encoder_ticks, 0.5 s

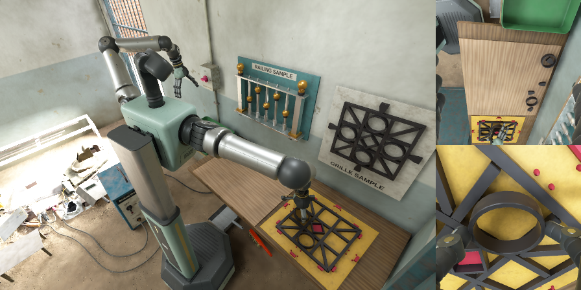R joints 62 93 -103 102 -46 -13 64, 313 -589 48, 7 -11 -99, 85 52 0, 71, tips 0 -46 145, 23 86 142, 0 42 147, -23 79 145. L joints -18 135 40 119 -63 45 -34, 444 244 488, 5 -17 -98, 98 -17 8, 126, tips 0 76 145, 23 -74 147, 0 -74 147, -23 -74 147. Torso joints 840. Base. Camera -403 -732 1058, 57 53 -63, 61 -78 -10
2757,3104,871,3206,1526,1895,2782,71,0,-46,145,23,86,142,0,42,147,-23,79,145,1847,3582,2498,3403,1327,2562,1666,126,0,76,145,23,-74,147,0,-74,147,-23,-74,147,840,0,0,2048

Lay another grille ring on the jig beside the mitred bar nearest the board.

2750,3096,866,3196,1544,1895,2784,56,0,-34,144,23,88,140,0,24,144,-23,79,145,1848,3582,2498,3403,1327,2562,1666,126,0,76,145,23,-74,147,0,-74,147,-23,-74,147,840,0,0,2048
